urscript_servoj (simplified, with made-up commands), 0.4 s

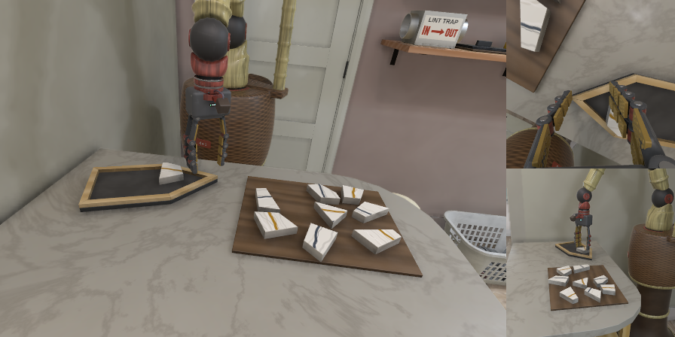R joints -22 23 15 114 -2 28 150, 484 185 95, 0 -1 -100, 81 -58 1, 64. Torso joints 296. Base. Camera 1043 516 432, -82 -30 -48, -39 92 9
servoj([-0.3923, 0.4006, 0.2668, 1.9951, -0.0265, 0.4801, 2.6103])
rq_move(131)
set_torso([0.296])
set_base([0.000, 0.000, 0.0000])

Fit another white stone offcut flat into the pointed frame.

servoj([-0.5551, 0.4609, 0.2430, 1.8824, 0.0066, 0.5539, 2.4455])
set_base([0.000, 0.000, 0.0001])
